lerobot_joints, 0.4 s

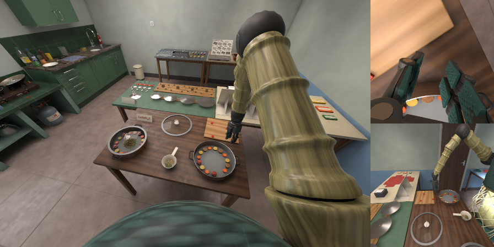R joints 121 -1 -17 101 26 -28 34, 703 -370 86, -9 -4 -100, -92 -39 9, 39. Torso joints 750. Camera 133 -3 803, 72 -3 -69, -4 -100 0
{"j1.pos": 121.1, "j2.pos": -0.9, "j3.pos": -16.7, "j4.pos": 101.3, "j5.pos": 26.1, "j6.pos": -28.1, "j7.pos": 34.4, "grip.pos": 35, "t1.pos": 750.0}

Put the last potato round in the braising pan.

{"j1.pos": 115.3, "j2.pos": 1.5, "j3.pos": -20.0, "j4.pos": 86.6, "j5.pos": 28.6, "j6.pos": -35.5, "j7.pos": 41.7, "grip.pos": 34, "t1.pos": 750.0}
